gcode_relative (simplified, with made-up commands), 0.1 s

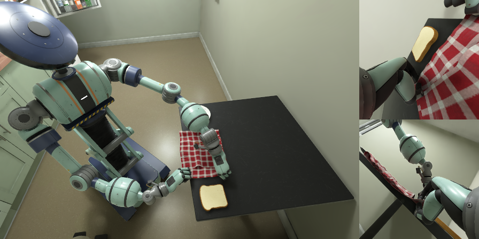R 668 104 5, 40 72 -57, 10 58 81, 0, tips 18 37 107, 19 50 108, 6 45 63, -10 43 56. L 799 217 -1, 33 31 -89, -70 71 -2, 0, tips 17 -37 106, 19 -51 107, 7 -44 66, -10 -41 58. Camera 884 -186 826, -44 50 -75, 78 62 -5

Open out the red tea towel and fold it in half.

T1 G91 G1 X0.5 Y-0.4 Z5.1 A-2.3 B-0.7 C0.9 S0.5
T2 G91 G1 X-0.2 Y1.0 Z3.1
T2 M100 (middle) 0.0 0.0 -1.0
